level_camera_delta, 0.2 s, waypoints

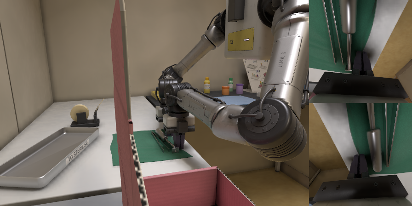R 48 300 831, 0 100 0, -98 0 -20, 2. L 72 300 706, -1 100 0, 98 1 20, 2. Base. Camera 313, -1 21 98, 100 3 0

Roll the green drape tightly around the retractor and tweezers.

R501499500500500499498 L502500500500500499498 B500500500
